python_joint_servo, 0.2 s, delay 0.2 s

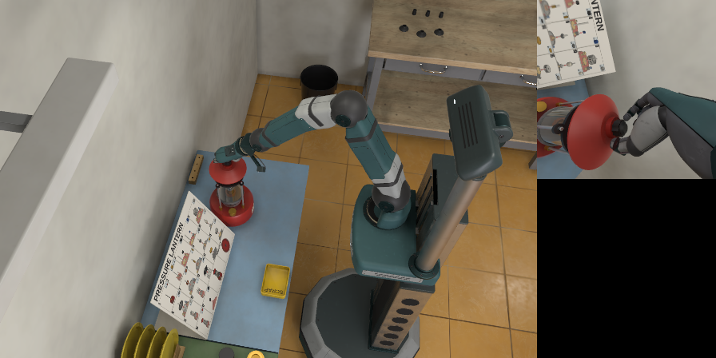R joints 14 24 116 -6 -42, 609 -150 323, 15 -45 -88, 95 31 0, 24, tips 15 19 124, 15 74 125, 6 43 74. Torso joints 785. Base. Camera 280 920 1763, 10 -57 -81, -99 -16 0
arm.servo_j([0.248, 0.421, 2.027, -0.098, -0.731])
arm.gripper.move(0.024)
arm.move_thumb(0.015, 0.019, 0.124)
arm.move_index(0.015, 0.074, 0.125)
arm.move_middle(0.006, 0.043, 0.074)
torso.move(0.785)
base.move(0.000, 0.000, 0.000)

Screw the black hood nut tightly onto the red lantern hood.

arm.servo_j([0.248, 0.422, 2.026, -0.096, -0.729])
arm.gripper.move(0.016)
arm.move_thumb(0.015, 0.026, 0.124)
arm.move_index(0.015, 0.068, 0.125)
